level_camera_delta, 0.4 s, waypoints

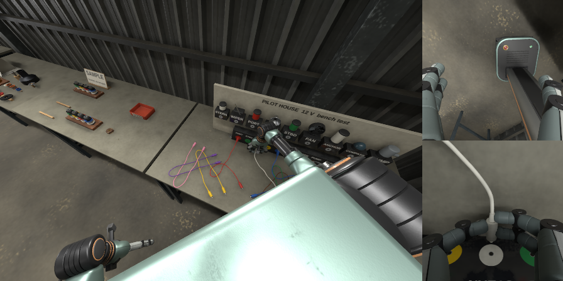R 281 764 479, 2 100 7, -95 0 32, 6, tips 0 -13 129, 12 9 131, -12 10 131. L -302 667 -19, 1 100 0, 93 -1 36, 126, tips 0 75 145, 12 -74 147, -12 -74 147. Base. Head -26 53. Camera 799, 0 80 60, 100 0 0

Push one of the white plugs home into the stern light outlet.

R508500519506501498494t500524481i500480485m500478485 L500500500 B500500500
